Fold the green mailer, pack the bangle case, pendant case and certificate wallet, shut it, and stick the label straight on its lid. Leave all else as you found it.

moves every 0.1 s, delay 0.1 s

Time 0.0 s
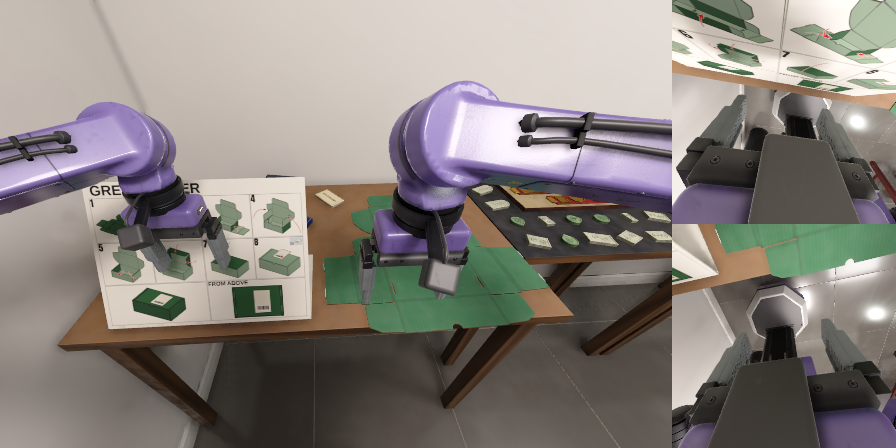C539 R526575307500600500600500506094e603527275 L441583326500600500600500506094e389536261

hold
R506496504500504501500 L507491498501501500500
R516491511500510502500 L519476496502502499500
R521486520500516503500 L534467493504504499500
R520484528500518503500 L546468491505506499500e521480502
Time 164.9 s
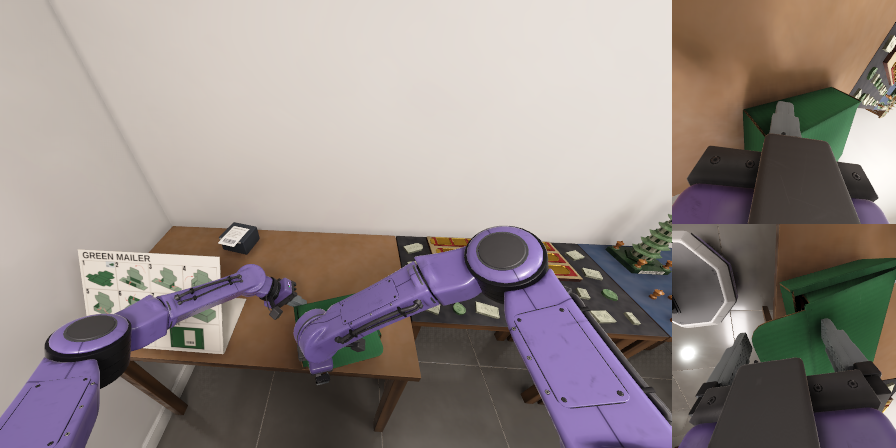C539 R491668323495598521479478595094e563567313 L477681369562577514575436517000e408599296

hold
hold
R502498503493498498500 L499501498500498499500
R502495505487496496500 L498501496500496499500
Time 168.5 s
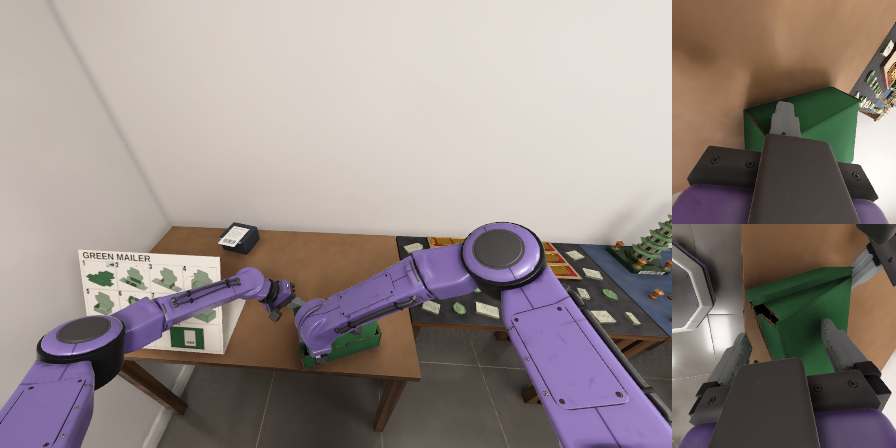C539 R489667334492594532476467591094e561565313 L476681368563576516574435519000e407598295

R500504500498499499500
R500507501496497499500
R501512499496497499500
R502516498
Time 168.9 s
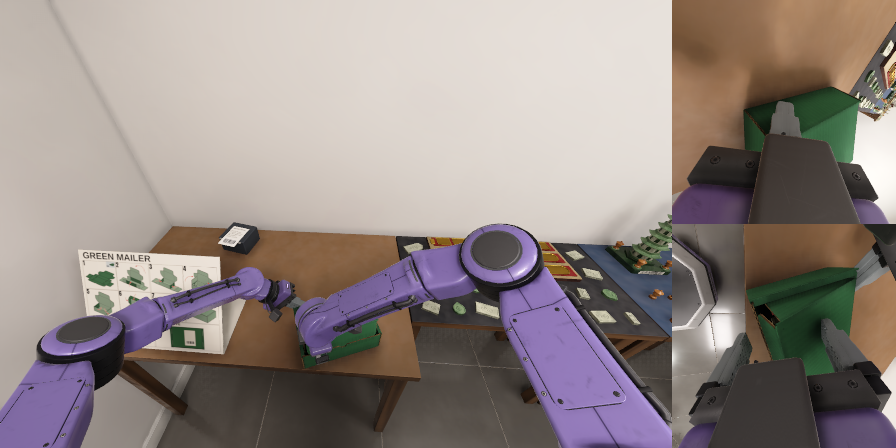C539 R489669335492595529474470592094e561567313 L476681368563576516574435519000e407598295

R502521496
R501522497
R501519498e496513501
R501514499e499511501
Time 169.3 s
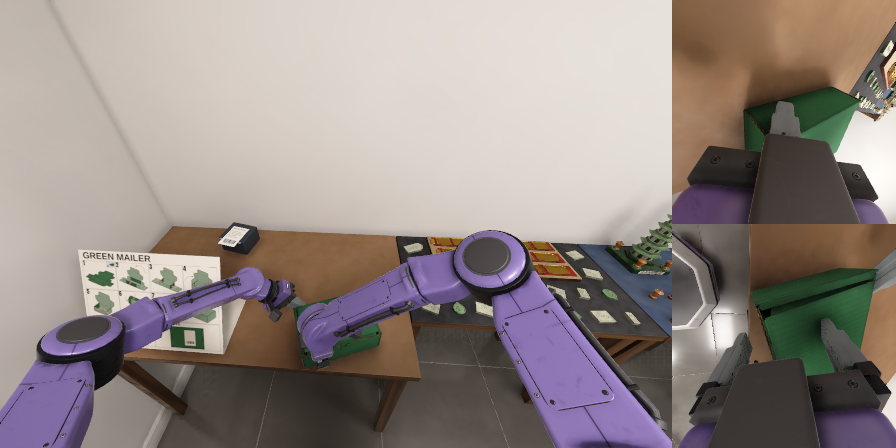C539 R490675334492596528473471592094e560569313 L476681368563576516574435519000e407598295

R501500499e501501500
R501488499e503492499
R500486500e504490499
R500491500e504496500
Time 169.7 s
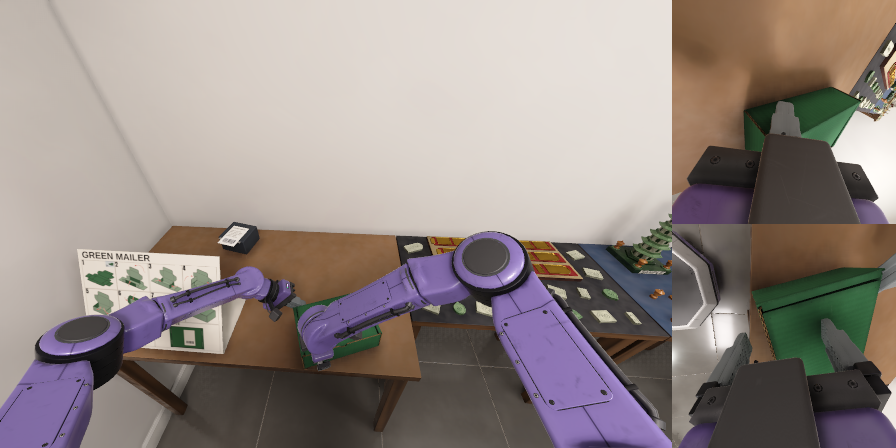C539 R490674333492596528473471592094e560570313 L476681368563576516574435519000e406598295

Re501499500
hold
R500500500
hold
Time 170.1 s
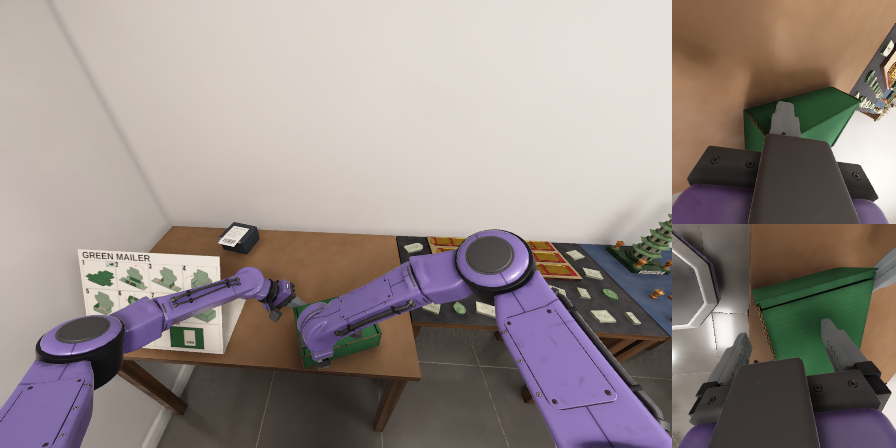C539 R490673333492596528473471592094e561569313 L476681368563576516574435519000e406598295

R500497500500500500460 L500498501
R500485500500500500460 L500488505500499500500
R502472502500500500460 L500476510500498500500
R514466510500500500460e522479496 L500467513e497483502
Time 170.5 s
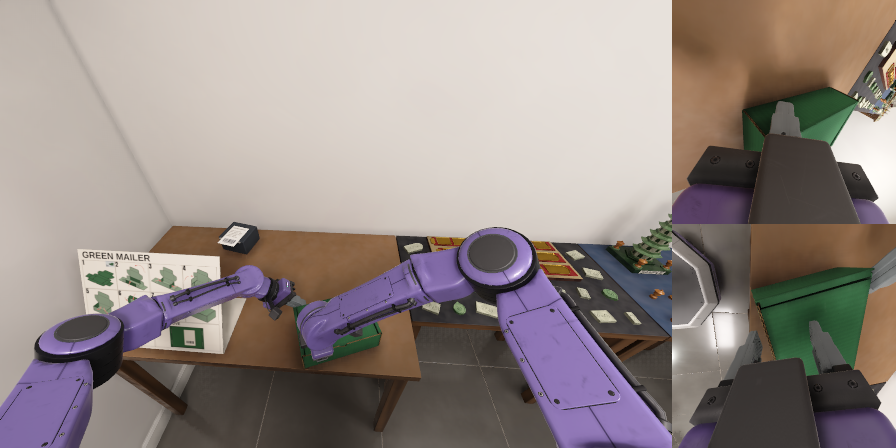C539 R490670333492596528473471592054e561568313 L476679369563576516574435520000e406597295

R529470519e534483496 L499464511500498501500e495481502
R543482529e543492495 L497464501499500506500e493472501
R550494534e544499494 L495465490498502511500e492462500
R553502536e542505494 L492471478497505516500e492457500
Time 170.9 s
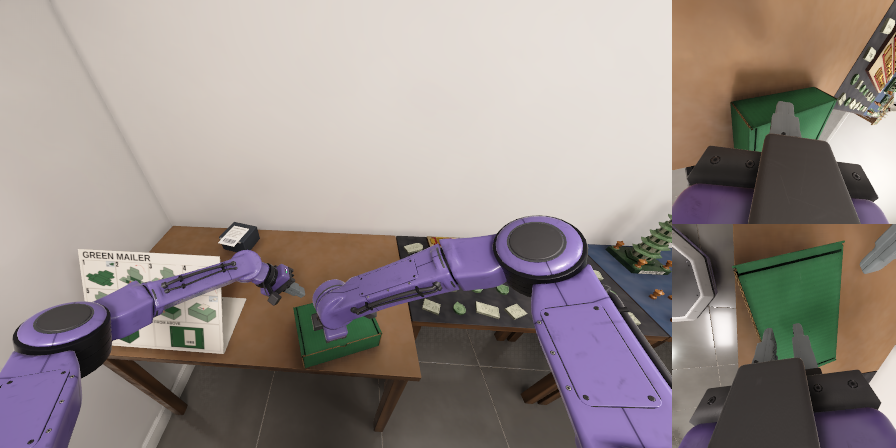C539 R500661341492596528473471592025e571562312 L476666371560578517576438521000e405590296

R553505537e540507493 L488478471497506519500e495457497
R553506536e537509492 L486484466497507521500e498460498
R553506536e534510491 L485487465496507521500
R553506536e532511490 L485488465496507521500
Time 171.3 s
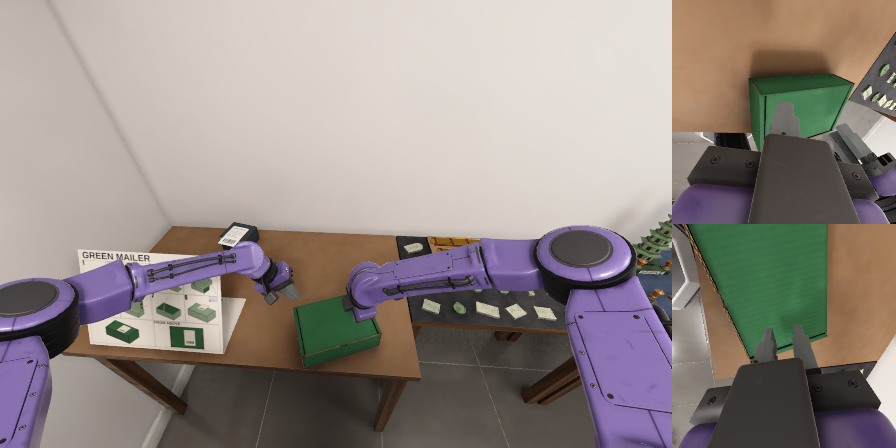C539 R518662353492596527473471592025e585564309 L472659362542590511589457517000e402576295

R554506537e528510490 L485487466496506521500
R554506537e524512491 L486486466496507521500
R553506537e520512492 L485485465496507521500
R552508536e518517493 L485486462496506520500
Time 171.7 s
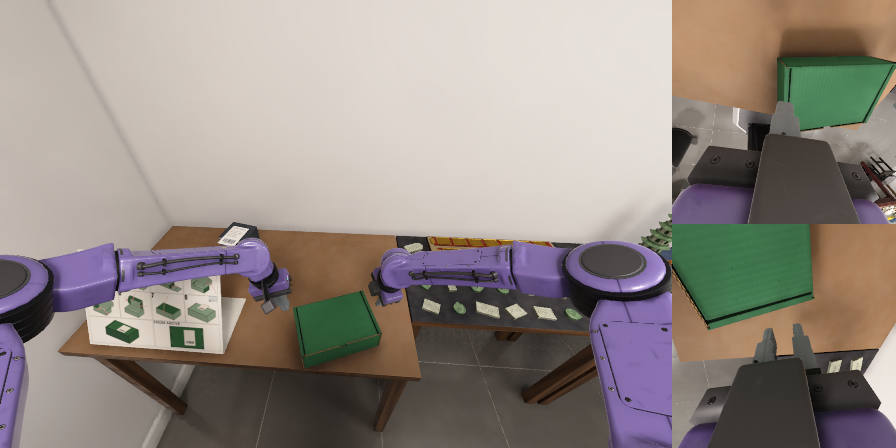C539 R539665368492596527473471592025e597569305 L466653348516599504598484510000e404561294

R549508534 L485487462496505517500
R534507523 L489491472497504512500
R517503512
L497499495
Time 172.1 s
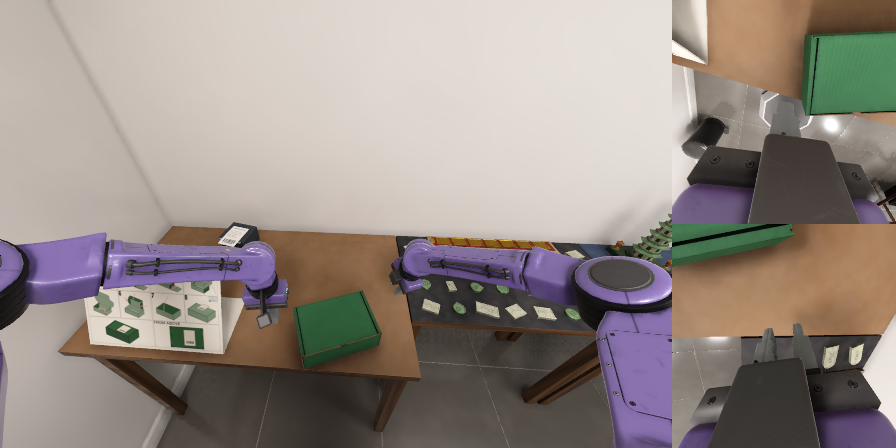C539 R552667377492596527473471592025e600573304 L462650338500600501600500506000e405553292

hold
hold
hold
hold
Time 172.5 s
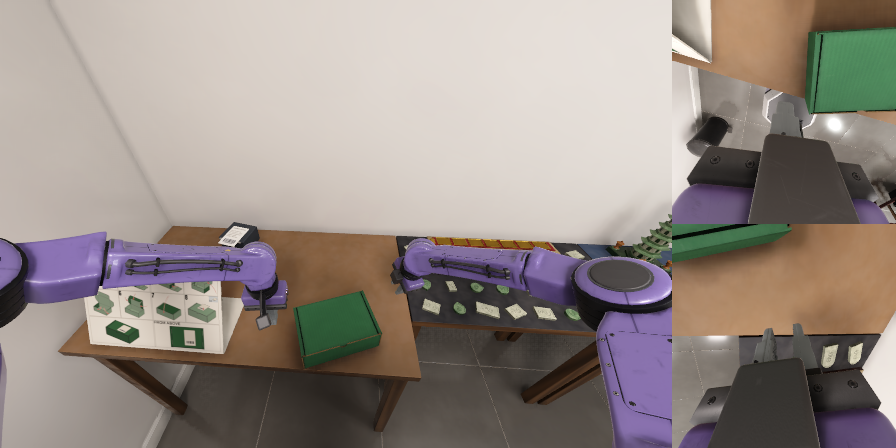C539 R552667377492596528473471592025e601573304 L462650338500600500600500505000e406553292

L502500499
hold
hold
hold
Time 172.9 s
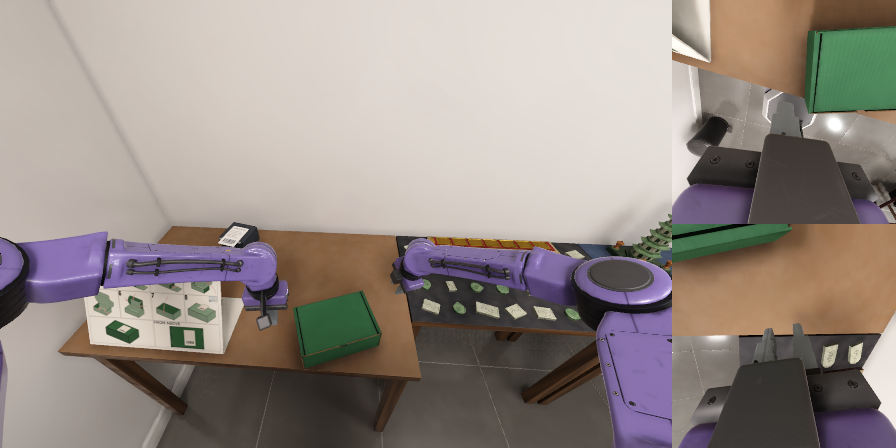C539 R552667377492596528473471592025e601573304 L462650338500600500600500505000e406553292

hold
B503500506
B509500517
R500500501 B517500531
R498501503 L498501502 B523501542
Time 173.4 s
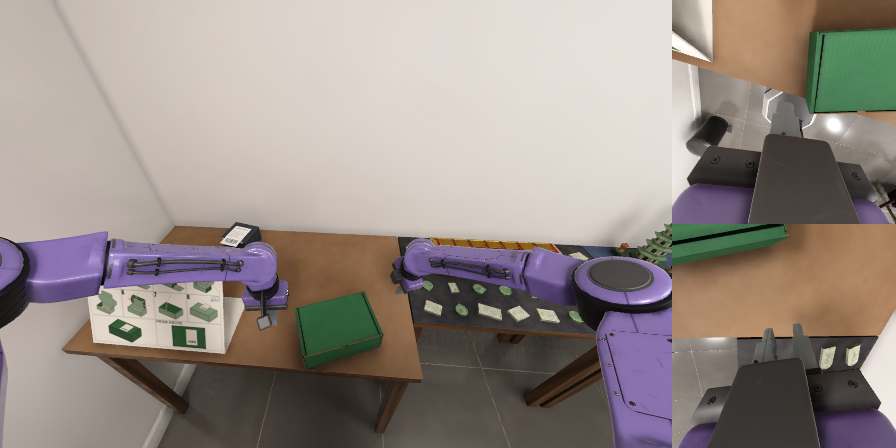C539 R552667378492596528473471592025e600574305 L462649338500600500600500505000e405553293

B529501553
R497501502 L497501501 B534502562
R498500500 B538502569
L498500500500499500500 B541503575
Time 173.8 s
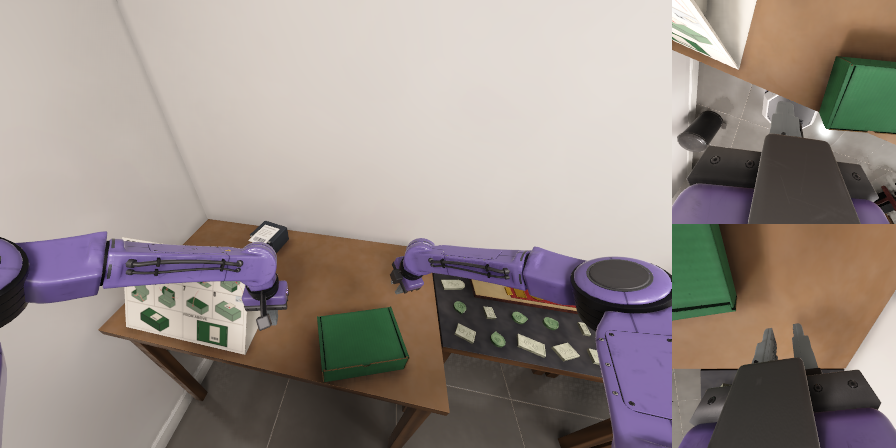C539 R552667378492596528473471592025e598573309 L462650338500600500600500505000e403553291

R498500500 L499500500 B543503578
B544503581
B544504580
B543503579
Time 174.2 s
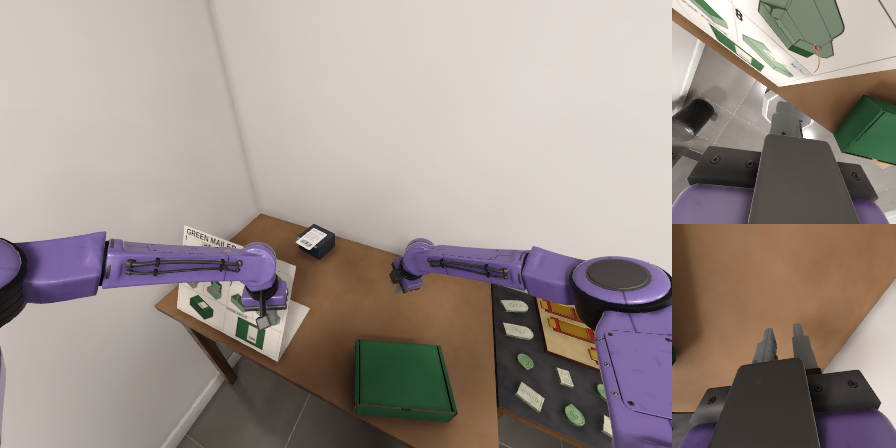C539 R552667378492596528473471592025e597573309 L462650337500600500600500506000e403553291

B540503573
B537503566
B533502560
R501499499 B528502548
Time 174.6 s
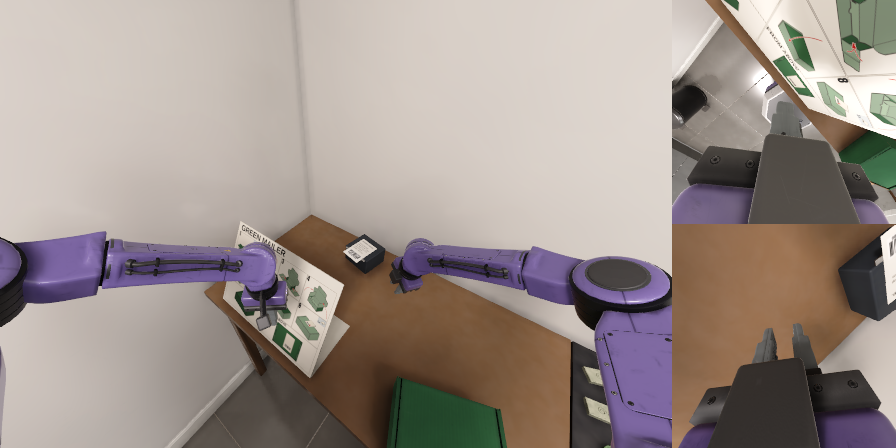C539 R552667377492596528473471592025e599573307 L462650337500600500600500506000e404553291

B521501538
R502499498 B515501527
L502499498 B508501515
R503498497
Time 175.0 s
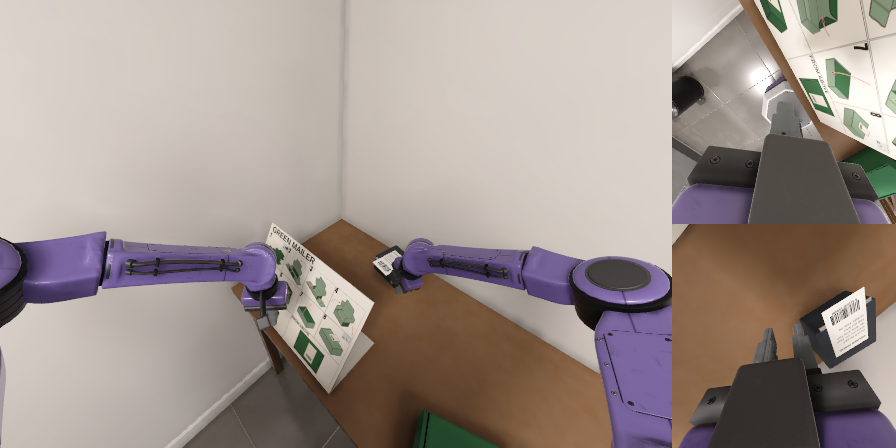C539 R552668377492596527473472592025e601573303 L462650337500600500600500506000e406553291

L502499499
hold
L500499500500501500500
hold
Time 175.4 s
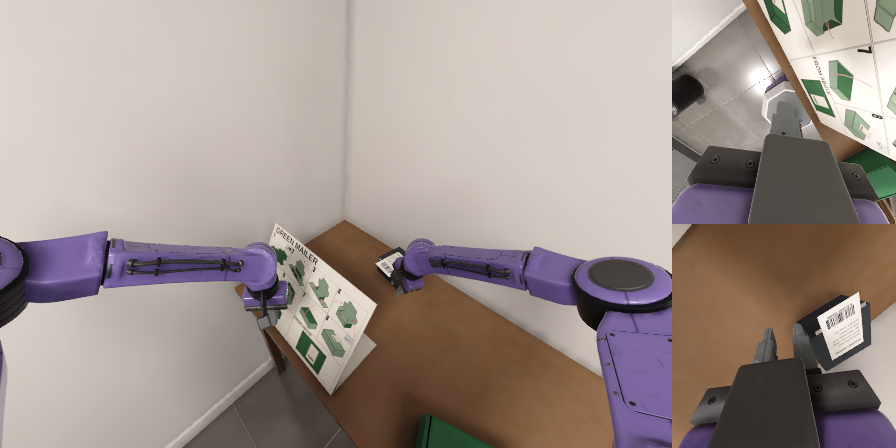C539 R552667378492596528473471592025e601573304 L462650338500600500600500506000e406553292

hold
hold
L501500499
hold
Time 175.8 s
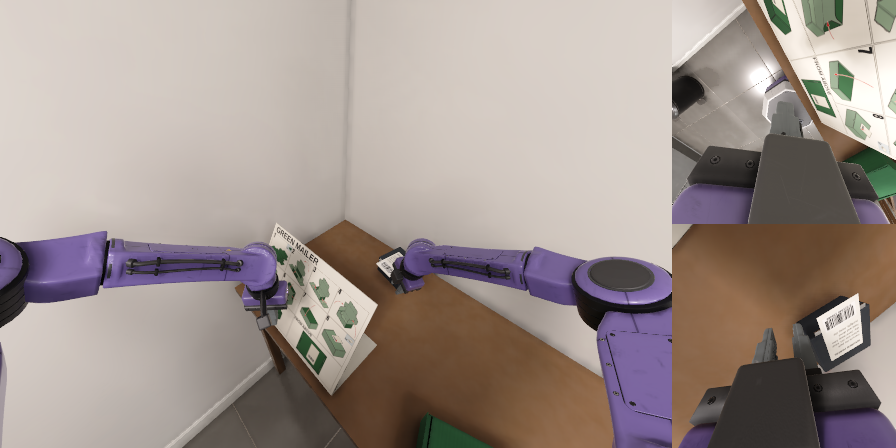C539 R552667377492596528473471592025e601573304 L462650338500600500600500505000e406553292

hold
hold
hold
R498500499500499501500
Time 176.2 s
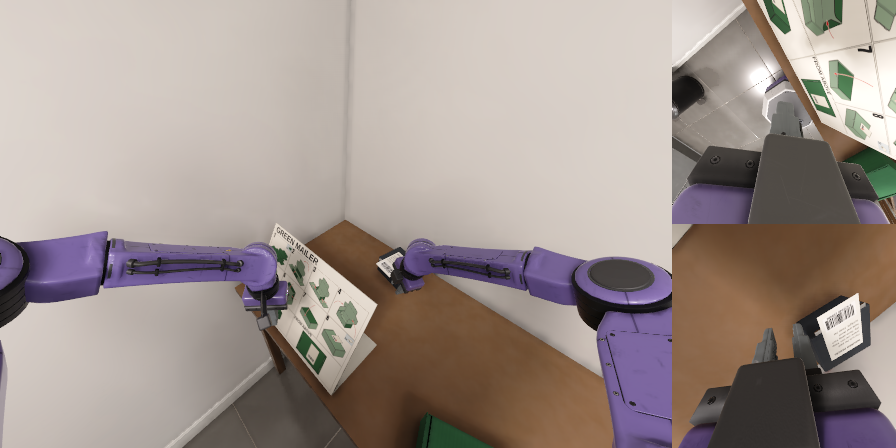C539 R552667377492596528473471592025e601573304 L462650338500600500600500505000e406553292

R492502498500498504500
R484504496501495508500e501503500
R474505494502492512500e502503499
R466505493504490516500e502503499
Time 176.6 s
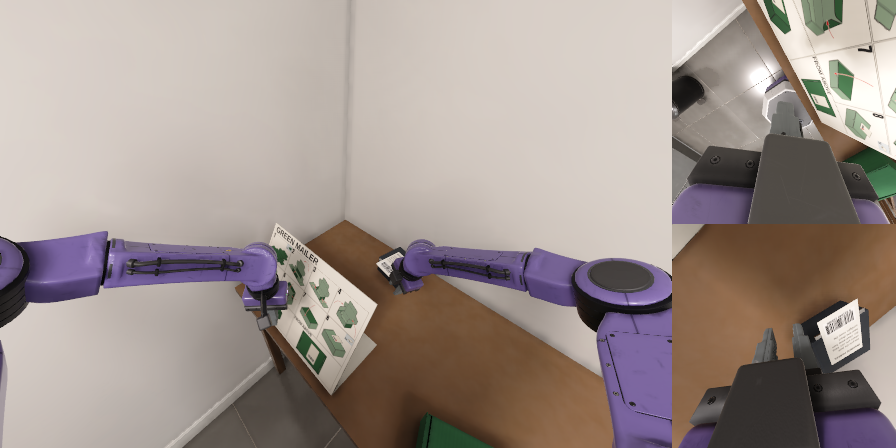C539 R549668377485595528472469591025e601574304 L462650338500600500600500505000e406553292

R460503493506489519500e503504498
R456500494509489522500e505507497
R456494497513490524500e505507497
R459490500517492524500e507510496
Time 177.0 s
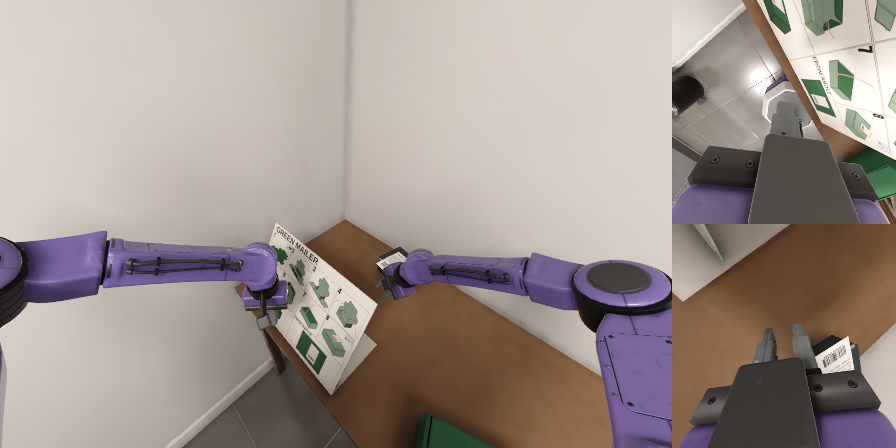C539 R535669374461587531469456584025e602576303 L462649338500600500600500505000e406552292

R466486504521496523500e507510496 Le500500500
R475483509524501520500e507511496 Le500499500
R487482514526506517500e506510496
R501483516527512511500e506511496
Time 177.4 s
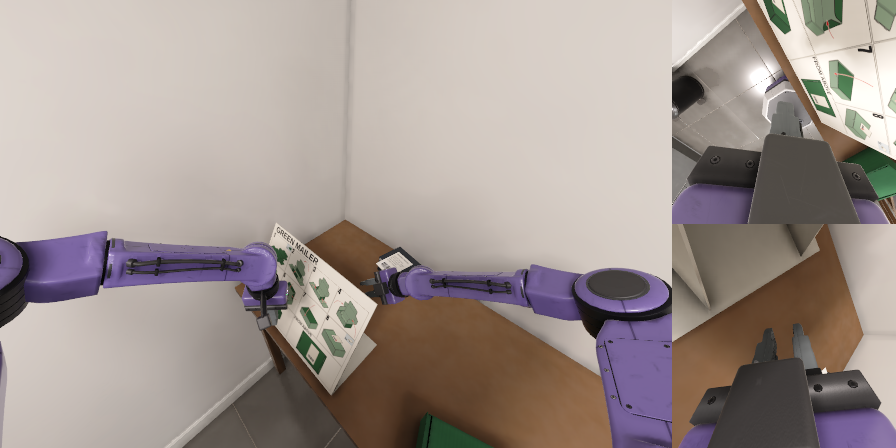C539 R523664376439563548481430568025e604579302 L462650338500600500600500505000e406553292

R514486517525516506500e507511495
R525491515522519501500e508511494
R534496513519521496500e505510496
R539501509516522493500e505507496
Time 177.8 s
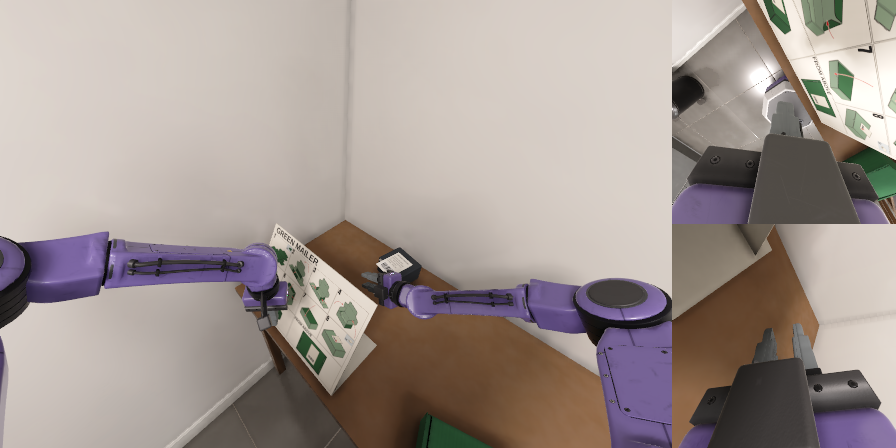C539 R528660382447541574497412547025e606583300 L462650338500600500600500505000e406553292

R541504504512522490500e502507498
R539506500508520489500e502507498
R534506498505516490500e502505498
R527506497503512492500e502505498
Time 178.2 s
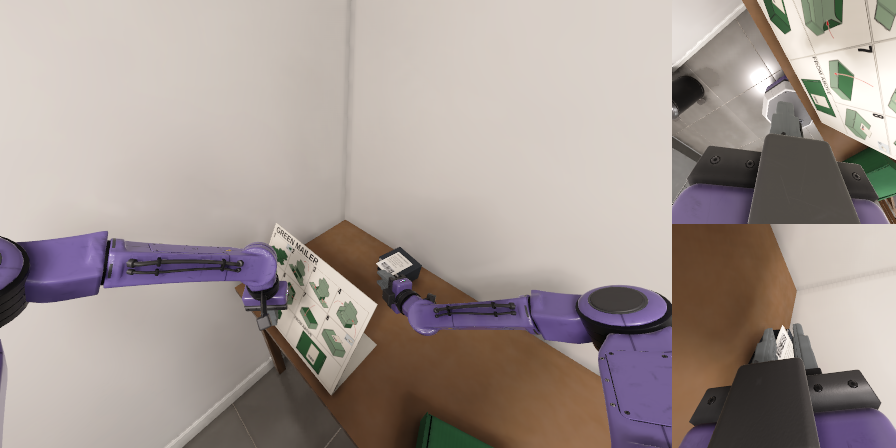C539 R541661383469535588497407536025e607584300 L462650338500600500600500505000e406553292

R519504497502508494500
R510502498501505497500
hold
hold
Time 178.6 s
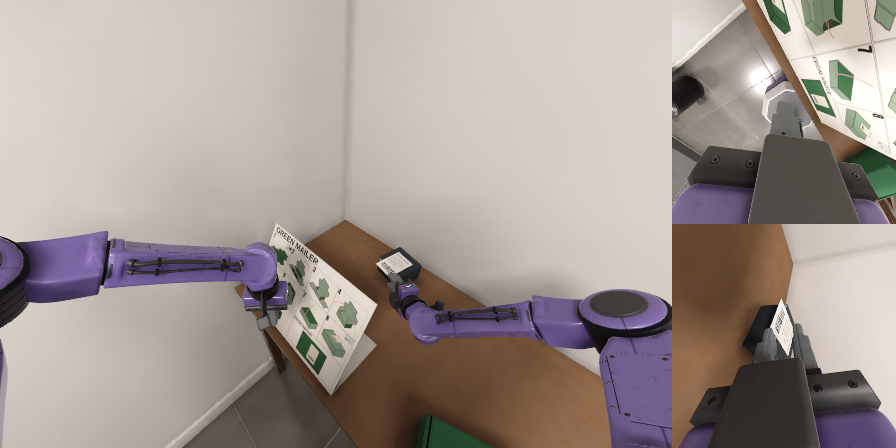C539 R548663382483534592494406534025e608585299 L462650338500600500600500505000e406553292

hold
hold
R502508505508501501500
R504515509515501502500
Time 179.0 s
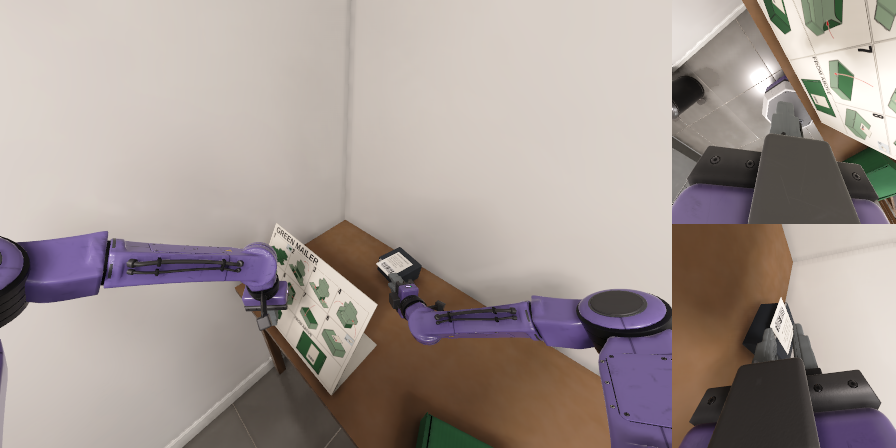C539 R549663383483534593494406533025e608585299 L462650338500600500600500505000e406553292

R504522510521501503500
R504522512522501504500
R501520517519500503500
R499516525515500503500
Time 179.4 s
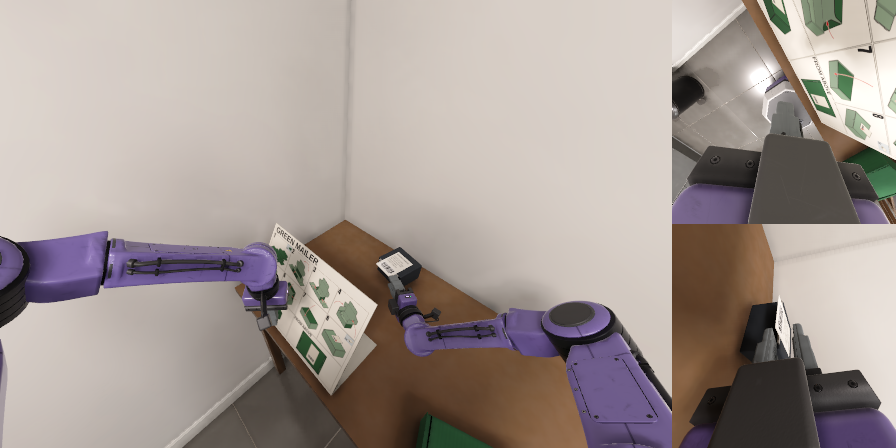C539 R550670387484511598498401510025e602596301 L462650338500600500600500505000e406553292

R496509530e471526505
R496504529
R497501520
R499500510
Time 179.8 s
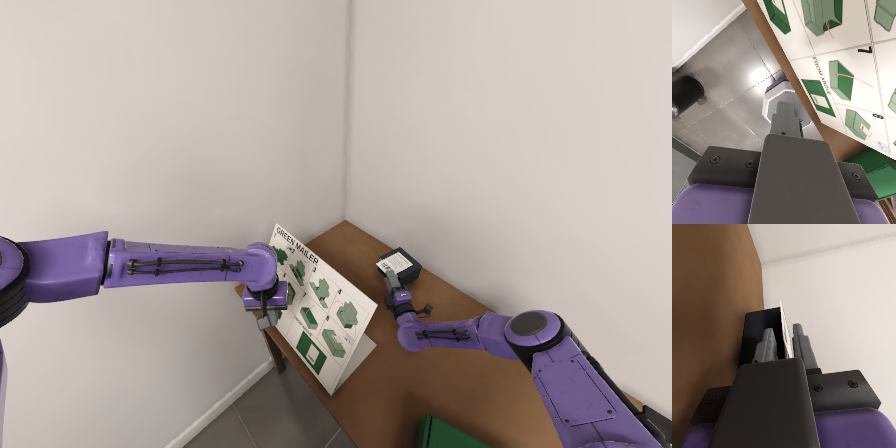C539 R549673396484500599500400500025e591606303 L462650338500600500600500505000e406553292

hold
hold
hold
R500500500500500500485
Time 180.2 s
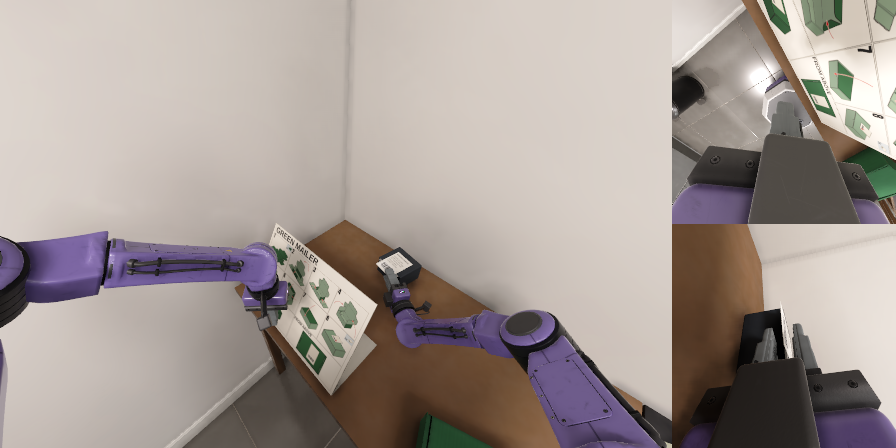C539 R549673398484501599500400501025e590607303 L462650338500600500600500505000e406553292

hold
hold
hold
R500500500500500500491
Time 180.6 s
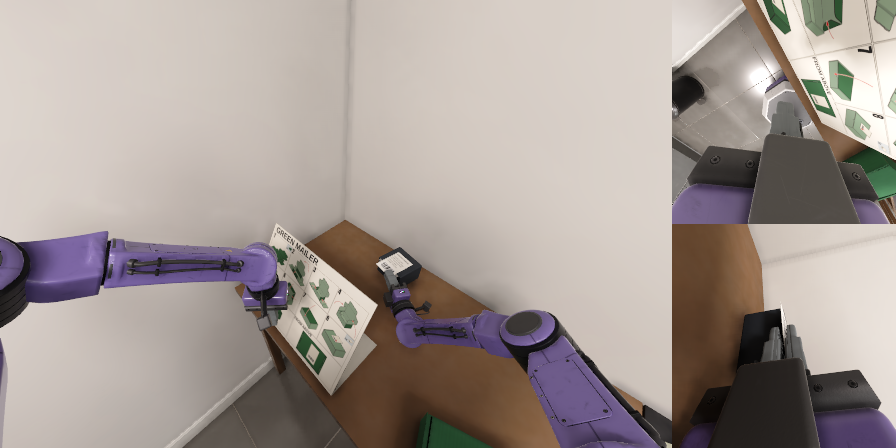C539 R549673398484500599500400501009e590607303 L462650338500600500600500505000e406553292

hold
R500500500
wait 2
R499494499 L504498497500507500500
R497486498 L507497494500514500500
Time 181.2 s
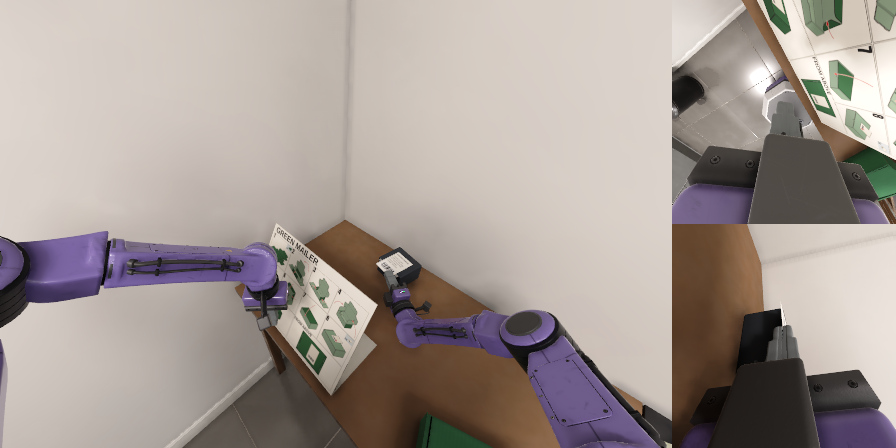C539 R549673398484500599500400500000e590606303 L462650338500600500600500505000e406553292

R496477495 L509497493500520500500
R495472491 L508498493501522500500e499505501
R496468490 L507500494501522501500e499506502
R496466490 L507500495501522501500e499507502
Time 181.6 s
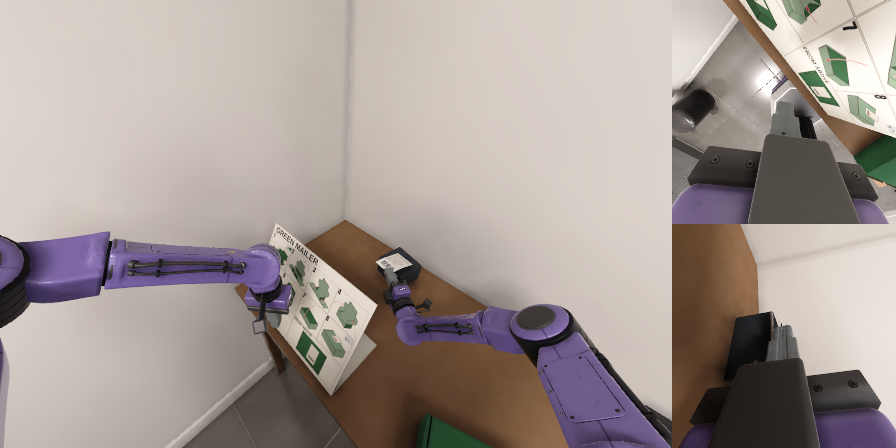C539 R548665396484501599500400501000e595600304 L465649336500600500598500482000e406554292

R497463494501500500500 L507501495500522500500
R499463497 L507500495500523500500
R499472500 L507500494500522500500
L507500494500522500500
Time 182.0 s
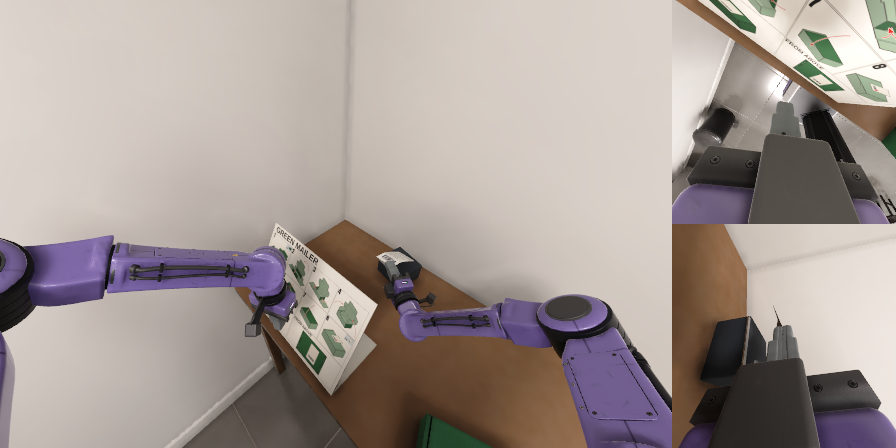C539 R547654394484500599500400500000e600593303 L467649334499600501591501459000e406555293

L507501495500522500500
R500500500 L507501495500523501500e499506502
L507500495501522501500
L507500495501522501500
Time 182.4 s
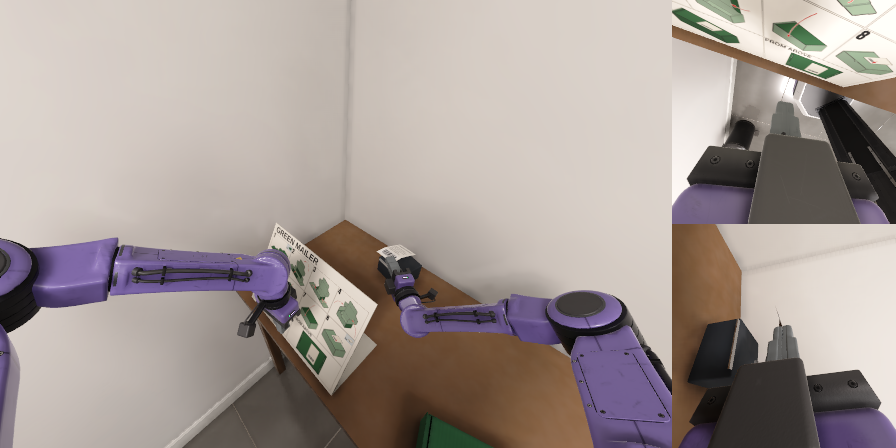C539 R547651394484500599500400500000e601591302 L470649332499600501575501434000e406557293

L507500495500522500500
L507500495500522500500
L507500495500522500500e499507502
Re502503498 L507501494500522500500
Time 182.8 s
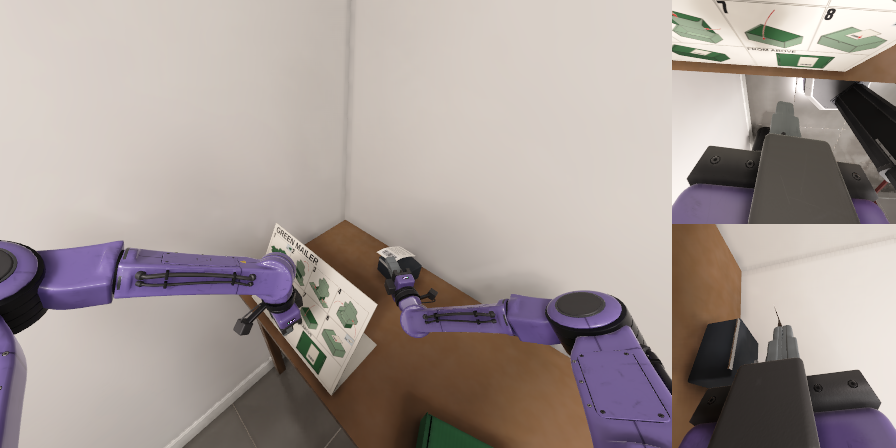C539 R547651394484500599500400500000e601591303 L473649330499600502554502416000e406558294

L507501494500522500500
L507500495501522500500
L509500494501522501500
L510501492500520501500
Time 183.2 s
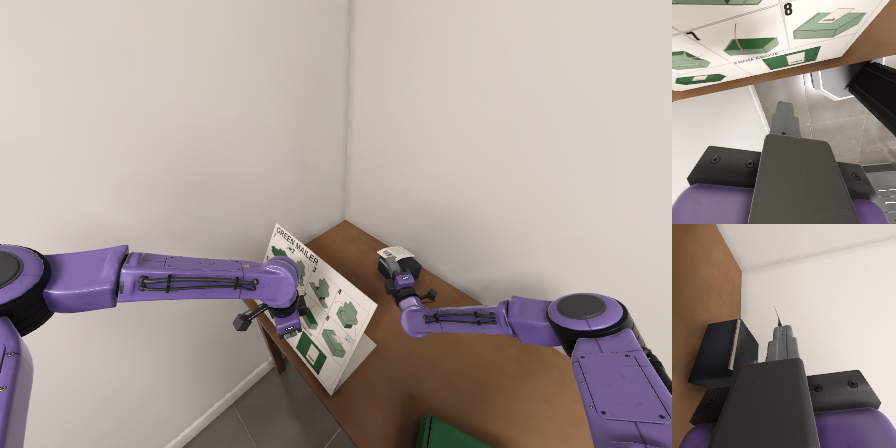C539 R547651394484500599500400500000e602592302 L475650329500600502533502406000e406560295

L508501494500513500500
hold
hold
L499500500500500500500
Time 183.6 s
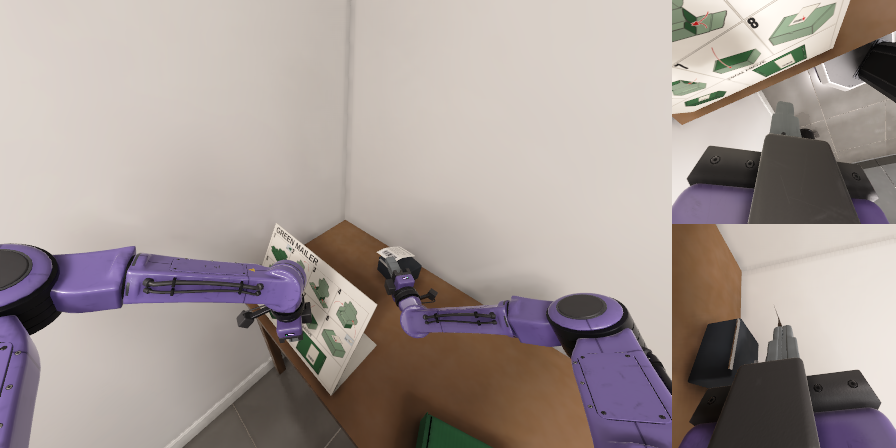C539 R547651394484500599500400500000e602592302 L478650327500600503515503401000e407561295

hold
B499500499
B497500493
B493500481
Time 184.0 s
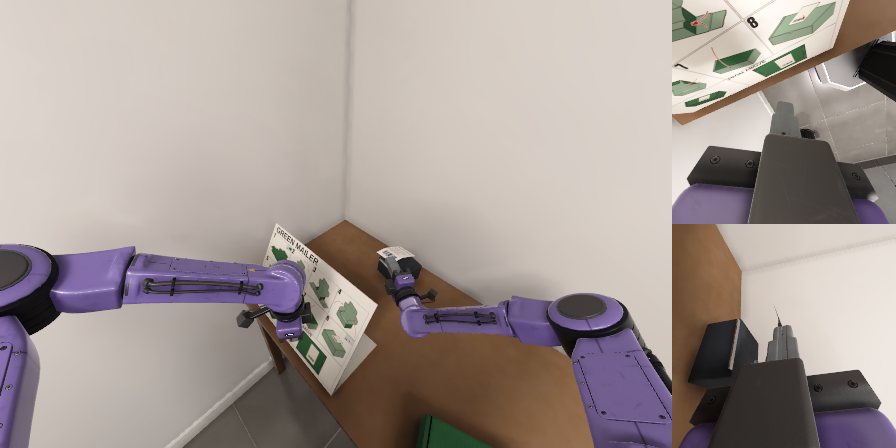C539 R547651394484500599500400500000e602592302 L478650327500600503515503401000e407561295

R502499499 L501499499 B488500468
R503499498 B482501457
L503498498 B478501448
R502499497 B475501441
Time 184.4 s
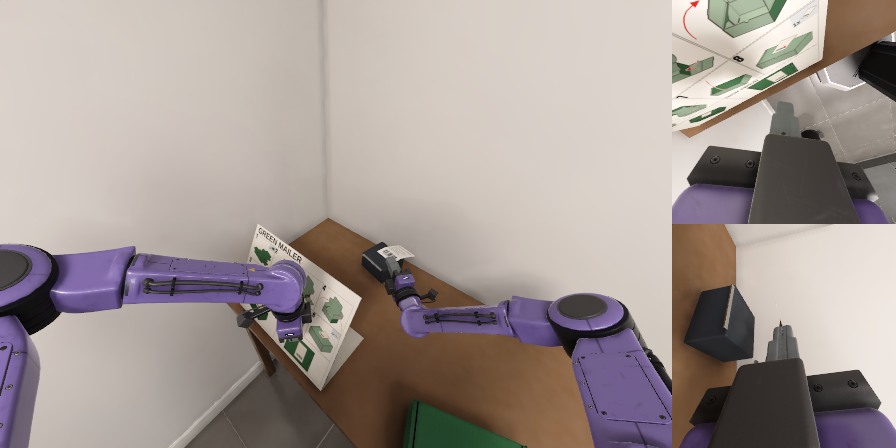C539 R547651394484500599500400500000e602592301 L478650326500600503515503401000e407560295

B474501436
L500500500500501500500 B473501431
R500499500 B472501430
B473501431
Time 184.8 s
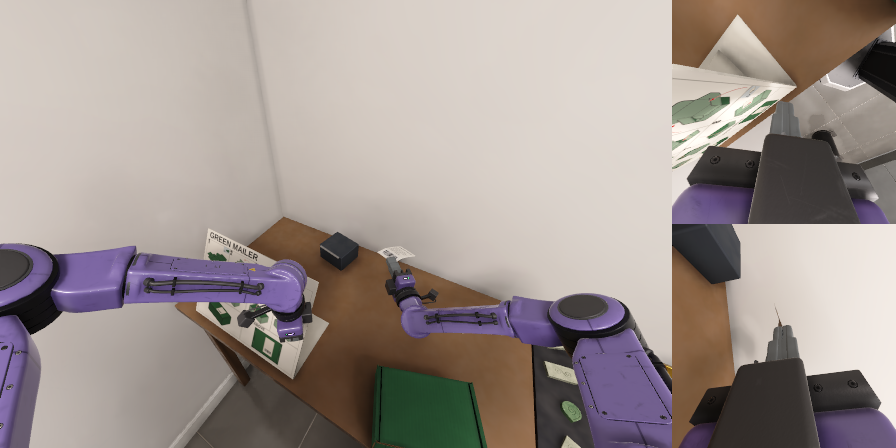C539 R547651394484500599500400500000e602592302 L478650327500600503515503401000e407560296

L500500499 B475501435
L499500499 B478501441
B481500450
R498501501 B485500461
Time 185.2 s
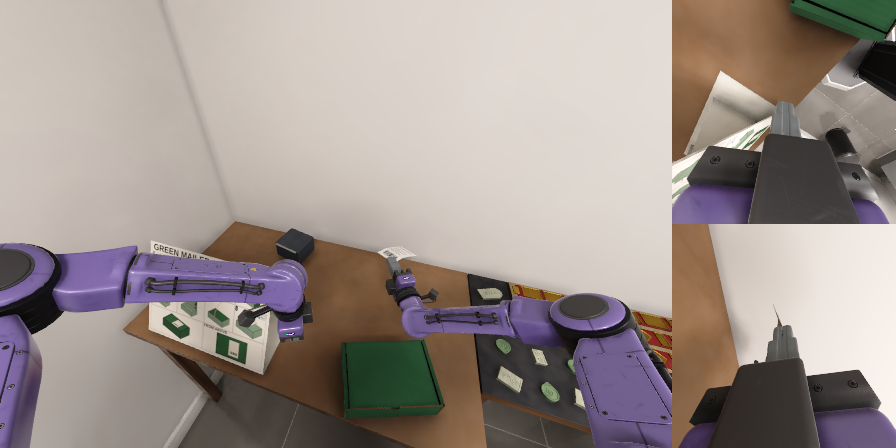C539 R547651394484500599500400500000e602592302 L478650327499600503515503401000e407561296

R497501501 B490500473
L498500501 B495500485
R497500502 L498500501500499500500
hold
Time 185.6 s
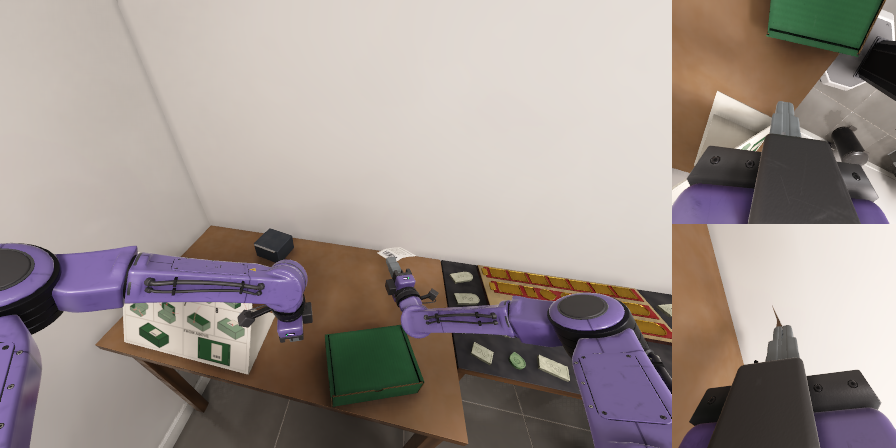C539 R547651394484500599500400500000e602592303 L478650327499600503515503401000e407561296

hold
L500500499
hold
R501500499
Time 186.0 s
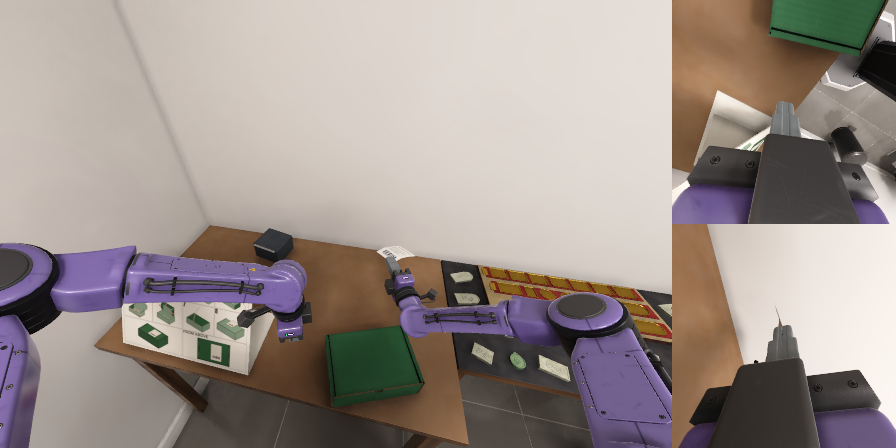C539 R547651394484500599500400500000e602592302 L478650327499600503515503401000e408560295

hold
hold
hold
L500500500
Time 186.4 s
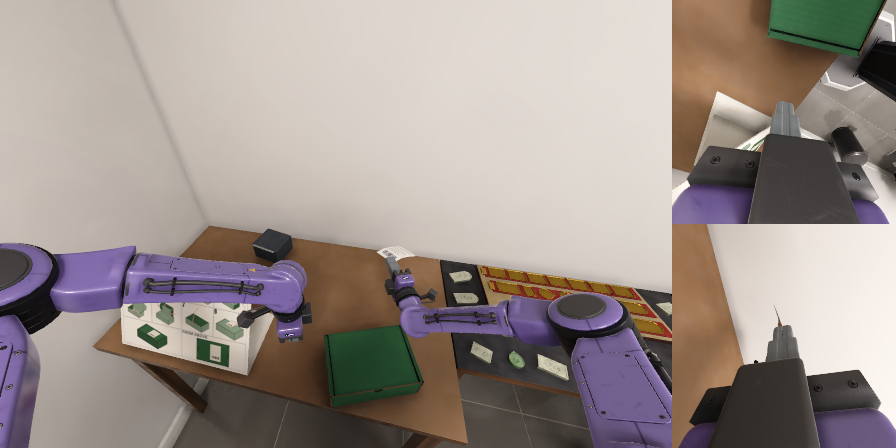C539 R547651394484500599500400500000e602592302 L478650326499600503515503401000e407560295

hold
hold
R503500487500497500500 L512491502
R507500469500492500500 L528479505
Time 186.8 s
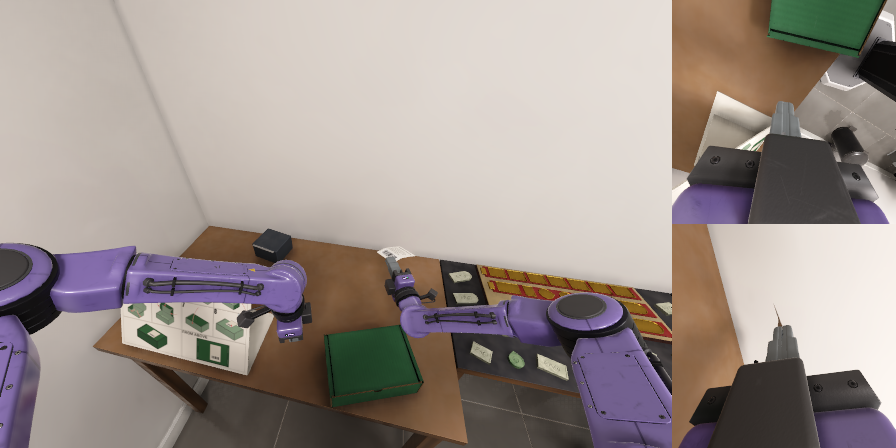C539 R547651394484500599500400500000e602592302 L478650327499600503515503401000e407560296

R510502455499486500500 L546476507e537489513
R509504451499481501500 L559483508e548496517
R505506452499478501500 L565493509e556503518
R500508453499476501500 L567497511e560507516
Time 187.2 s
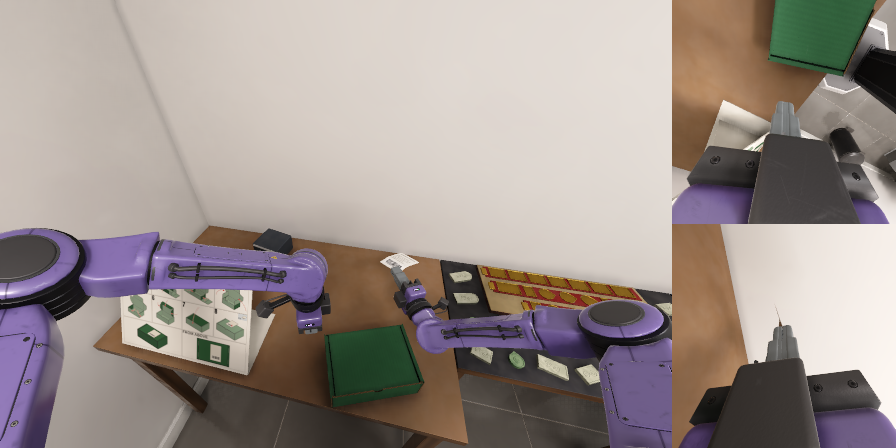C539 R550651382471501596500400501000e611589296 L490643329499600503515503401000e418557300

R497509453499476501500 L566498511e561510512
R496510452498476501500 L565498511
R495510451498476501500 L562506510
R494509451499476501500 L557518509501501499500
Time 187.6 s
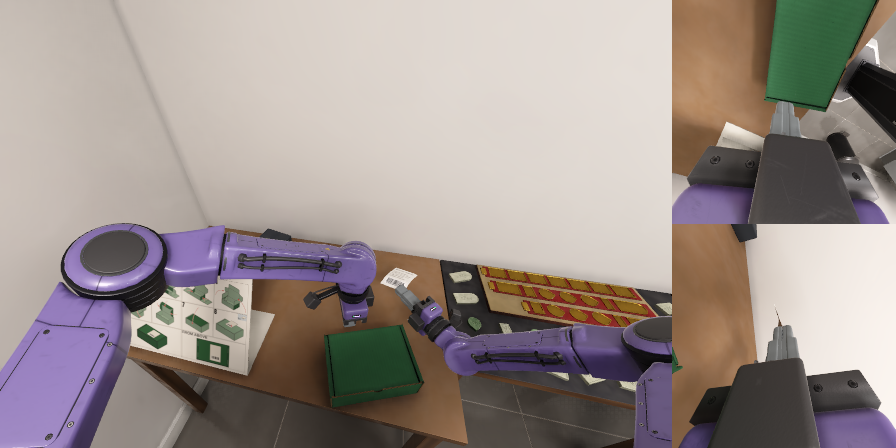C539 R549655363443502582501400503000e621586287 L516642333499600502515502401000e445561304

R493509451499476500500e508497490 L541521506
R491508452499476500500e507497491 L521514504
R489507451499475500500
R486505450499475501500
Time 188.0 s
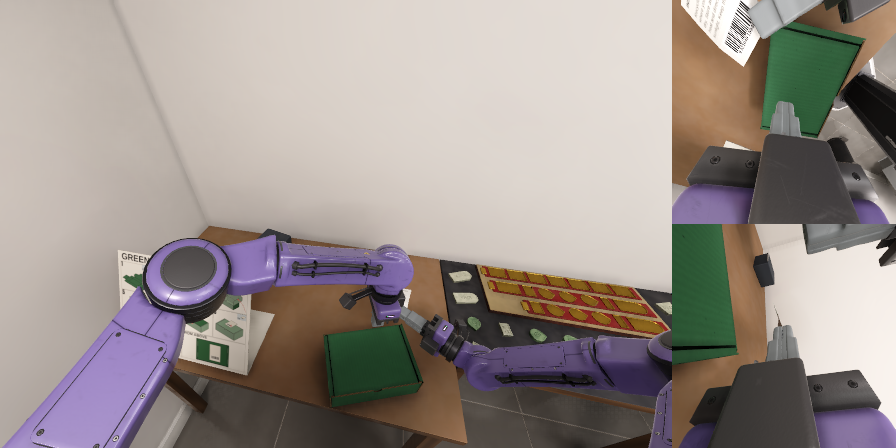C539 R547657348425502566500400504000e622585284 L529648335499600502515502401000e455566304

R486502450498475501500
R485500450498476501500
R483498450499478501500
R480496449499481500500
